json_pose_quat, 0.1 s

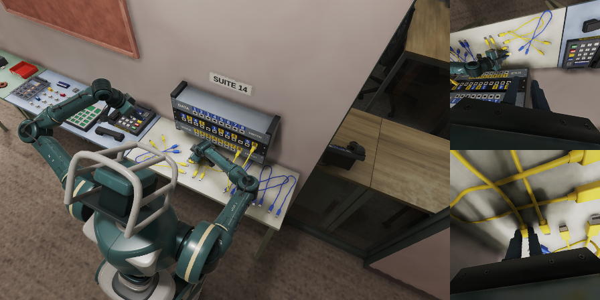R 534 105 780, 23 44 -87, -97 12 -20, 14. L 411 289 1110, 40 -18 -90, 40 92 -1, 26. Base. Camera -128 -345 1929, 54 23 -81, 44 -90 4
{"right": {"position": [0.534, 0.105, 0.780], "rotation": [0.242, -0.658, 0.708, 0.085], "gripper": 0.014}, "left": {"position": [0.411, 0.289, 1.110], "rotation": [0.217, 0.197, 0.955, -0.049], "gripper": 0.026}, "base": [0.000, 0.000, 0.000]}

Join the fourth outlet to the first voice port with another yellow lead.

{"right": {"position": [0.527, 0.080, 0.798], "gripper": 0.000}, "left": {"gripper": 0.033}}
